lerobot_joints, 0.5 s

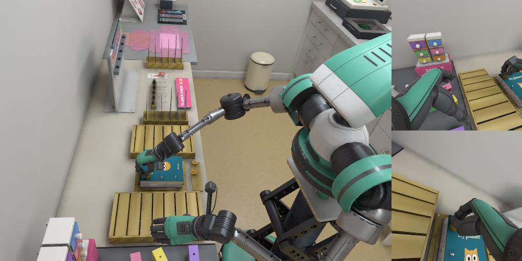R joints 59 33 -63 81 27 -75 69, 621 -194 39, 1 1 -100, 91 -40 0, 0, tips 28 54 118, 21 57 124, 5 54 123, -11 43 56, -22 42 51. L joints 31 24 -14 107 44 -78 37, 548 113 170, 0 -56 -83, -100 0 -1, 96, tips 15 12 123, 21 -106 124, 4 -106 125, -13 -107 122, -28 -104 102. Torso joints 300. Base. Camera 640 632 1001, -18 -73 -65, -98 16 9
{"right_j1.pos": 59.1, "right_j2.pos": 33.3, "right_j3.pos": -63.1, "right_j4.pos": 80.8, "right_j5.pos": 26.8, "right_j6.pos": -74.9, "right_j7.pos": 68.9, "right_grip.pos": 0, "right_thumb_x.pos": 27.5, "right_thumb_y.pos": 53.7, "right_thumb_z.pos": 117.5, "right_index_x.pos": 21.4, "right_index_y.pos": 57.3, "right_index_z.pos": 124.4, "right_middle_x.pos": 5.1, "right_middle_y.pos": 54.3, "right_middle_z.pos": 122.6, "right_ring_x.pos": -10.5, "right_ring_y.pos": 43.2, "right_ring_z.pos": 55.7, "right_little_x.pos": -22.0, "right_little_y.pos": 41.6, "right_little_z.pos": 51.0, "left_j1.pos": 30.8, "left_j2.pos": 24.0, "left_j3.pos": -13.7, "left_j4.pos": 107.4, "left_j5.pos": 44.1, "left_j6.pos": -77.5, "left_j7.pos": 37.3, "left_grip.pos": 100, "left_thumb_x.pos": 15.0, "left_thumb_y.pos": 12.0, "left_thumb_z.pos": 123.1, "left_index_x.pos": 21.1, "left_index_y.pos": -105.7, "left_index_z.pos": 124.2, "left_middle_x.pos": 4.0, "left_middle_y.pos": -106.2, "left_middle_z.pos": 125.3, "left_ring_x.pos": -12.6, "left_ring_y.pos": -106.9, "left_ring_z.pos": 121.5, "left_little_x.pos": -28.1, "left_little_y.pos": -104.4, "left_little_z.pos": 102.2, "t1.pos": 300.2, "forward.pos": 0.0, "left.pos": 0.0, "turn_left.pos": 0.0}

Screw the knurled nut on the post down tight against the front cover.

{"right_j1.pos": 59.1, "right_j2.pos": 33.3, "right_j3.pos": -63.1, "right_j4.pos": 81.0, "right_j5.pos": 26.8, "right_j6.pos": -75.1, "right_j7.pos": 69.0, "right_grip.pos": 0, "right_thumb_x.pos": 20.2, "right_thumb_y.pos": 68.7, "right_thumb_z.pos": 106.9, "right_index_x.pos": 20.2, "right_index_y.pos": 40.4, "right_index_z.pos": 117.3, "right_middle_x.pos": 4.7, "right_middle_y.pos": 43.4, "right_middle_z.pos": 116.4, "right_ring_x.pos": -10.3, "right_ring_y.pos": 42.7, "right_ring_z.pos": 55.8, "right_little_x.pos": -21.4, "right_little_y.pos": 41.0, "right_little_z.pos": 51.3, "left_j1.pos": 30.7, "left_j2.pos": 24.0, "left_j3.pos": -13.5, "left_j4.pos": 107.6, "left_j5.pos": 44.1, "left_j6.pos": -77.5, "left_j7.pos": 37.3, "left_grip.pos": 100, "left_thumb_x.pos": 15.0, "left_thumb_y.pos": 12.0, "left_thumb_z.pos": 123.1, "left_index_x.pos": 21.1, "left_index_y.pos": -105.7, "left_index_z.pos": 124.2, "left_middle_x.pos": 3.9, "left_middle_y.pos": -106.2, "left_middle_z.pos": 125.3, "left_ring_x.pos": -12.6, "left_ring_y.pos": -106.9, "left_ring_z.pos": 121.5, "left_little_x.pos": -28.1, "left_little_y.pos": -104.4, "left_little_z.pos": 102.2, "t1.pos": 300.3, "forward.pos": 0.2, "left.pos": 0.0, "turn_left.pos": 0.0}
